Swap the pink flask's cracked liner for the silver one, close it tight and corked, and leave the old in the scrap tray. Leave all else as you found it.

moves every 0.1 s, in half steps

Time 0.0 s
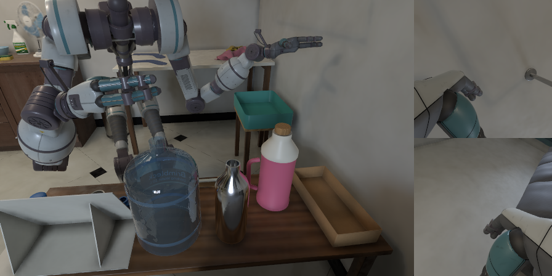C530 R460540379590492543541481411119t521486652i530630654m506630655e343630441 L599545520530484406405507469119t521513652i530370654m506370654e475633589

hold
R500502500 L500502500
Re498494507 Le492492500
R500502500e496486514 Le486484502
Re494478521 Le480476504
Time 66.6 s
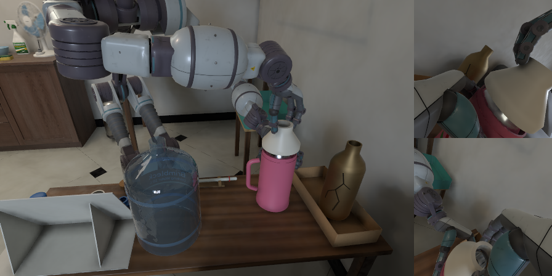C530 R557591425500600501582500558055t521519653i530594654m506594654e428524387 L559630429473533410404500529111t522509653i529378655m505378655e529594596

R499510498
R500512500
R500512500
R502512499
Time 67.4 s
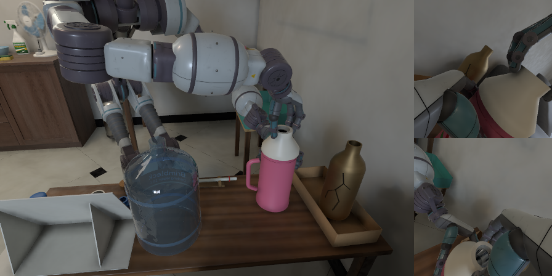C530 R557596424499600501582500558055t521519653i530594654m506594654e429526388 L559630429473533410404500529111t522509653i529378655m506378655e529594596

R500512500e502504501
R501508502
hold
hold
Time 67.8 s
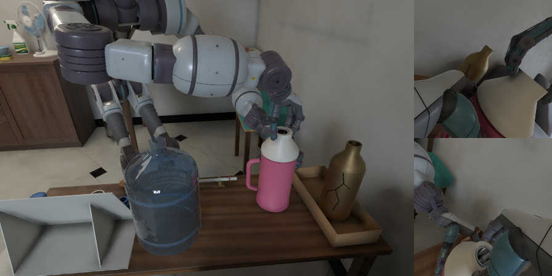C530 R557598424499600501582500558055t521519653i530594654m506594654e429527388 L560630429473533410404500529111t522509653i529378655m505378655e529594596

R500504500502514499500
R500504500502530499500
R500504500500544500500
R500504500500554500500
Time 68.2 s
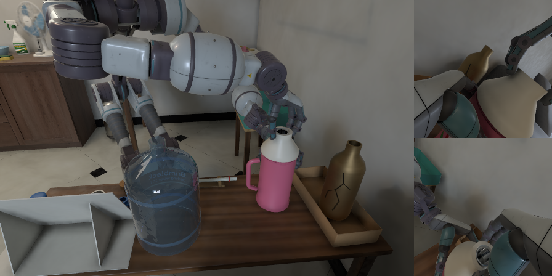C530 R557598424499600501591501542055t520519653i530594654m506594654e427523387 L560630429473533410404500529111t522509653i529378655m505378655e529594596

R500504500501558498500e489468491
R500504500501558498500e488506493
R500504500500560500500t506538491i499476495e487546498
R502504501500562500500e495572506
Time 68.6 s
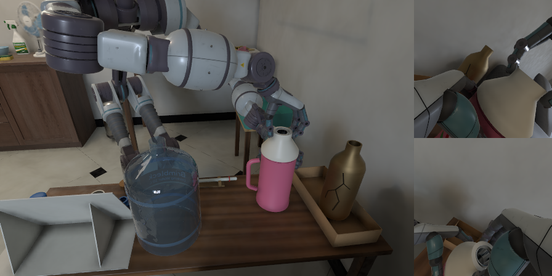C530 R557598424499600502600501502054t519519653i530594654m506594654e425522386 L559630429473533410404500529111t521509653i529378655m505378655e529594597

R502502501499574498500e501602516
R500502500499590498500e519600530
R502502499498604499500
R502502499498610501500e569534551
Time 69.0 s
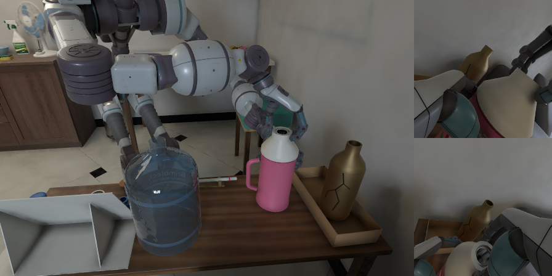C530 R557598424501600503584501445055t521519653i530594655m506594654e428539391 L559630429473533410404500529111t521509653i529378655m505378655e530594597

R502502501498612501500e582518559
R502502499498612501500e593504568 Lt499463504i500527502
R500502500497612503500e595500576
R500504500497612503500e600472577
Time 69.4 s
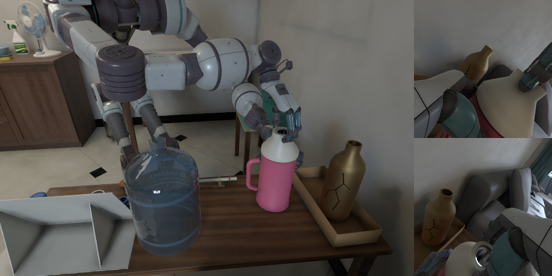C530 R557598424503600502520501402055t521519653i530594655m506594654e445542403 L560630429473533410404500529111t521509653i529378655m505378655e529594596

R501504502499612502500e600450579 L500500500
R500502500499612502500e591460584
R500504500499612504500e582460588
R498504501501610504500e580444587
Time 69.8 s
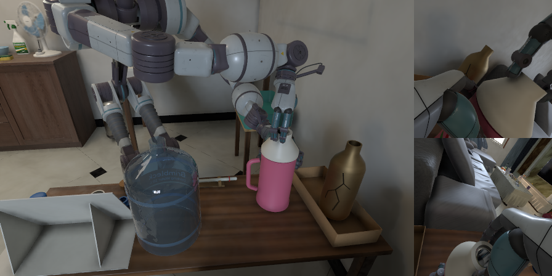C530 R557598424503600499445501417054t521519653i530594655m506594654e462533419 L560630429472533410404499529111t521509653i529378655m505378655e530594596

R500504500499596502500e562442578
R500502500501576502500e548462563
R500502500501548502500
R499502498501522502500e513494521
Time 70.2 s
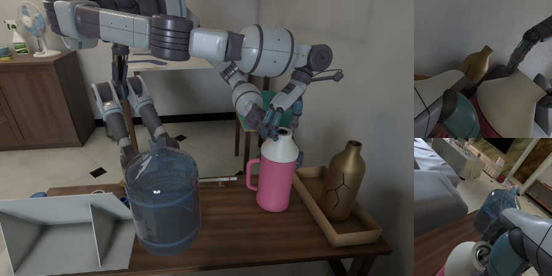C530 R557598424502600498411501455054t521519653i530594655m506594654e472525431 L560630429472533410404499529111t521509653i529378655m505378655e530594596

R500502500
hold
Rt506536492i499477495m501488497
Rt503518498i499489499m500494499
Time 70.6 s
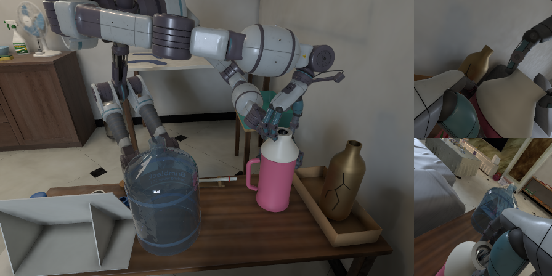C530 R557598424501600498409500459054t521519653i530594655m506594654e472525432 L560630429472533410404499529111t521509653i529378655m505378655e530594596

Rt499500500i500499500m500499500
Rt499499500i500501500m500501500 Lt501464504
hold
Rt500500499m500501500
R501502502502500501500t500499500i500501500m500501500
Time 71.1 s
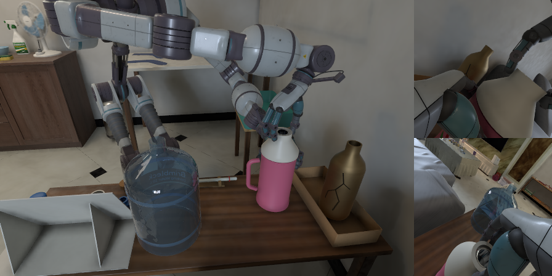C530 R557598424501600498409500460059t520517653i530597655m506596654e472525432 L560630429473533410404500529111t521509653i529378655m505378655e530594596

R501504502503486503500t500495500i500505500m500505500
R501504502502464501500t501492500i500509500m501510500
R501500502502436499500t501494500i500508500m500509500e470492448
R500498500502410499500t501498500i500504500m500504500e451502427
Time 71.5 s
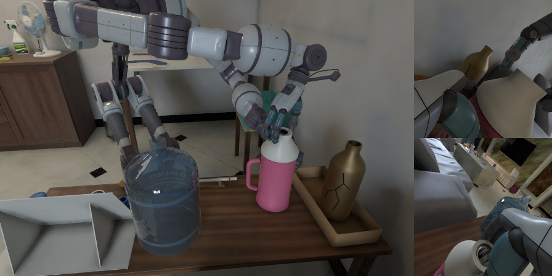C530 R557599424500600500426500433075t521510653i530605655m506606654e470524428 L560630429473533410404500529111t521509653i530378655m506379655e529594596

R500498500500392500500i500500499e435512413
R500500500499382498500t500501500e422520406
R501498502499380498500i500499500e412526405
R498498501502380499500
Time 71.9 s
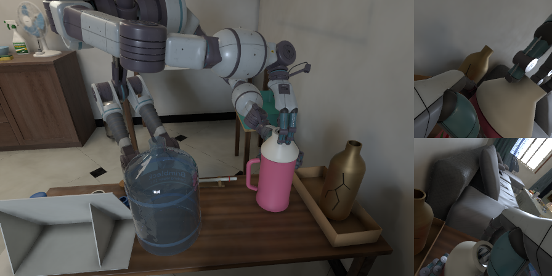C530 R557599424500600499500499400074t521511653i530605654m506605654e455527410 L560630429473533410404500529111t521509653i530378655m505379655e529594596

R498500501502380499500
R498498501501380498500e402474416
R498500501501382498500
R498500499502388499500e414484440
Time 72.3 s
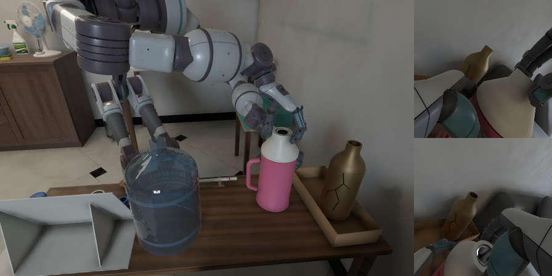C530 R557599424499600498575500434074t521511653i530604655m506605654e437523393 L560630429473533410404500529111t521509653i529378655m505379655e530594596

R498500499504400499500e430484454
R499500498503416497500
R499500498504428499500
R501500498504432499500t500501500i500499500
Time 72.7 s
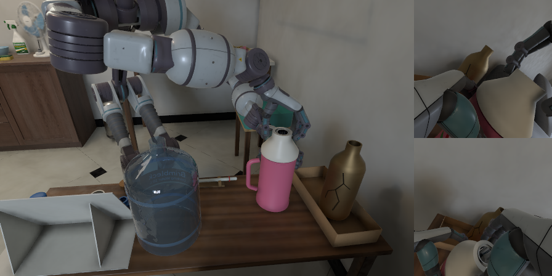C530 R557599424499600498598500481074t521511653i530604655m506605654e427521387 L560630429473533410404500529111t521509653i530378655m505379655e530594597

R501500496504436499500t500505500i500496500m500496500e490480493
R501502498504442499500t500506500i500495500m500495500
R503496497504444499500t500505500i500495500m500495500
R501500498502444501500t500504500i500495500m500495500
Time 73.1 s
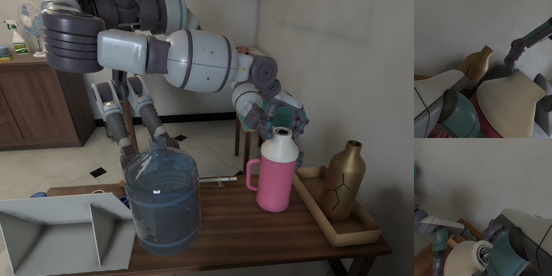C530 R557599424500600500595500530063t522516653i530599655m506600654e426520386 L560630429473533410404500529111t521509653i530378655m505379655e530594596

R501500498502444501500t500504500i500495500m500495500
R502502499502446501500t500504500i500499500m500495500
R502502501502462499500t500499500i500501500m500495500
Rt499503500i500497500m500499500
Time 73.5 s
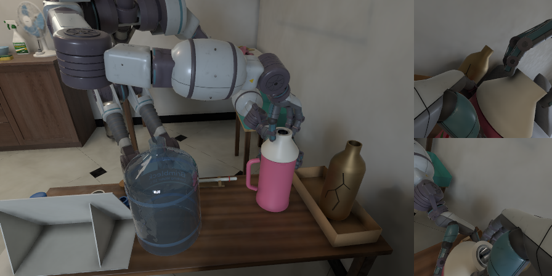C530 R557599424500600501581499558060t523516653i530597655m506595654e428529388 L560630429473533410404500529111t522509653i530378655m505379655e530594597

Rt499519498i500488498m500496499
Rt500533494i500480496m500493498
Rt501538491i499477495m500490497
hold
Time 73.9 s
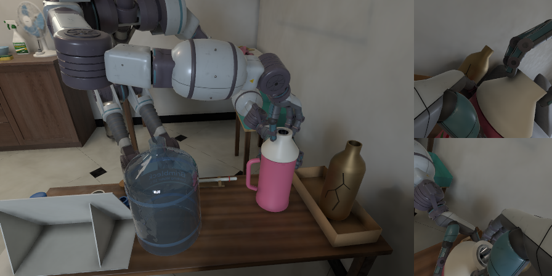C530 R557599424500600501581499558055t523519653i530595654m505595654e428530388 L560630429473533410404500529110t522509653i529378655m505379655e530594596

Rt501538491i499476495m501488497
hold
hold
R502502499500512500500e497484497
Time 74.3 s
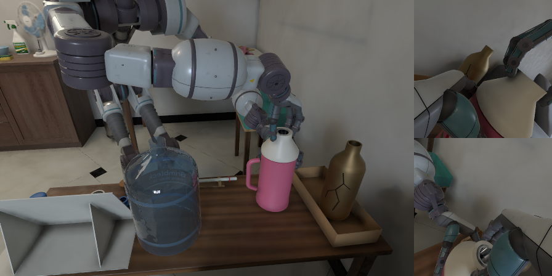C530 R557599424500600501582500558055t523519653i530594654m506595654e428530388 L560630429473533410404500529110t522509653i529378655m505379655e530594597

R502502499500526500500
R501502498499542498500
R499502498499552498500 Lt499465504m501515500
R499502498500556500500e489466491
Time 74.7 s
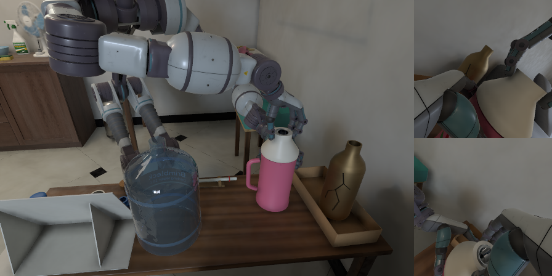C530 R557599424500600501595500530055t521519653i530594654m506595654e426522386 L560630429473533410404500529110t522509653i530378655m506379655e530594596

R502502499500558500500e493504496
R502502501500560500500e492544500
R502502499499562498500e493572506
R504500499498574499500e499604519
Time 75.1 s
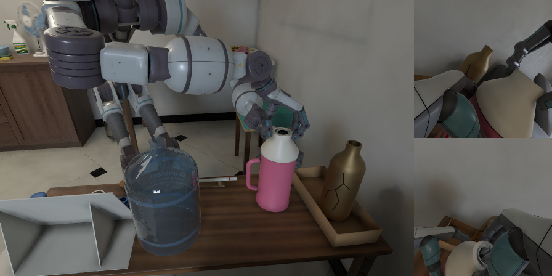C530 R557599424500600501599500487055t520519653i530594654m506595654e424528386 L560630429472533410404500529110t522509653i530378655m506379655e530594596

R503500497498590501500e520604534
R504500499498604501500
R504500499498610501500e567532551
R502500499498612501500t505538490
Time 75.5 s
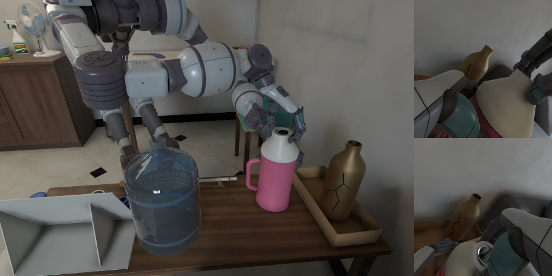C530 R557599424501600502573501431055t520519653i530594654m506595654e432544394 L560630429472533410404499529110t522509653i530378655m506379655e530594596

R501500498498612501500e593504568
R500500500497612503500e597488574
R500502500497612505500e601454574
R500502500499612504500e599436575
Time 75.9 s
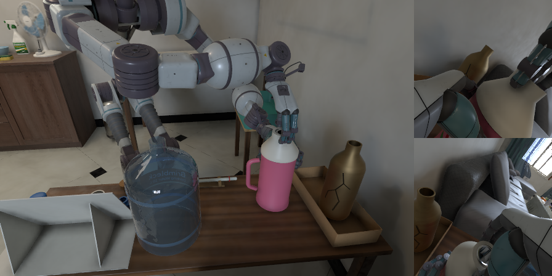C530 R557600424502600501492501400055t520519653i530594654m506595654e449542408 L560630429472533410404499529111t521509653i530378655m506379655e530594597

R499500498499612502500e592442579
R499502498499612504500e582452586
R498502499501610504500e577444586
R498502499501598502500e566444576
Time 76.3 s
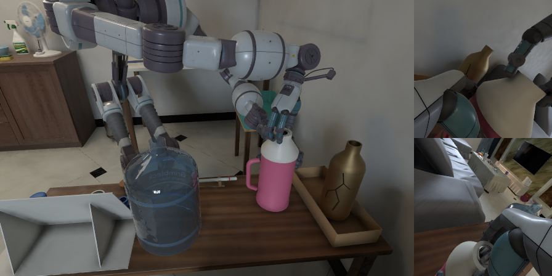C530 R557600423501600499425500434055t520519653i530594654m506595654e466531424 L560630430472533410404499529111t521509653i530378655m506379655e530594597

R499500498501576502500t506538491e546460564
R500500500502550501500e530480545
R500500500502524501500
hold
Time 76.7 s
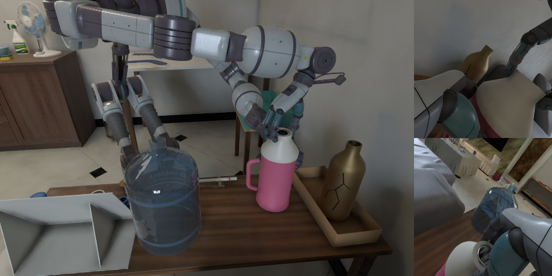C530 R557599423500600499409500460055t521519653i530594654m506595654e473525433 L560630429472533410404499529111t521509653i530378655m506379655e530594596

hold
Rt505529494i499482497m500490498
R500498500t501510499i500494499m500497499
Rt499500500i500501500m500501500
Rt500499500
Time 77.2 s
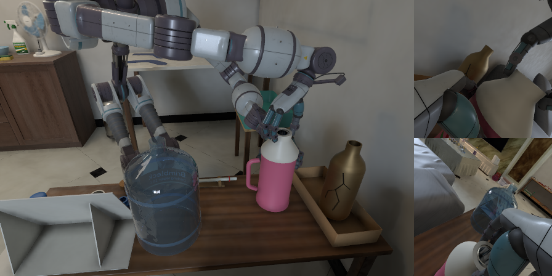C530 R557599423500600500409500459058t521518653i530596655m506597654e473525433 L560630429472533410404499529111t521509653i530378655m506379655e530594596

R501500502
R501502504500496500500t500500499i500501500m500501500
R501502504500478500500t500498500i500502500m500503500
R501500502500454500500t500493500i500506500m500507500e479498463
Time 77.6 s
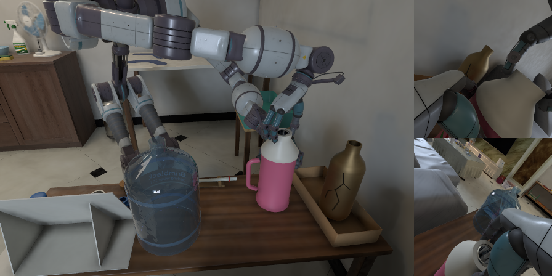C530 R557600424500600499413499450063t521516653i530599655m506599654e472525432 L560630429473533410404499529111t521509653i530378655m506379655e530594596

R498500501500424500500t500492500i500510500m500510500e458500435
R498500501502400499500t500496500m500506500e442510417
R500500500502386499500i500502500m500501500e429514408
R501500502502382499500e418520405
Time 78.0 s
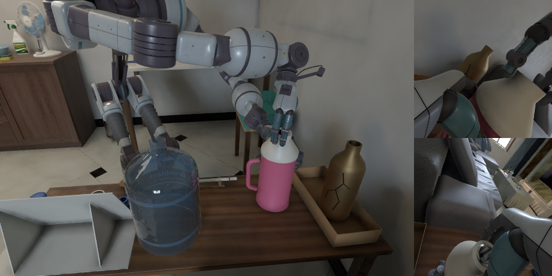C530 R557600424499600500467500406075t521510653i530606655m506606654e462526417 L560630429473533410404500529111t521509653i530378655m506379655e530594596

R499500502499380498500e410518406
R498498501499380498500t501501500
R498498499501380498500 Lt501466504i499527502
R498500499502382499500e403474420
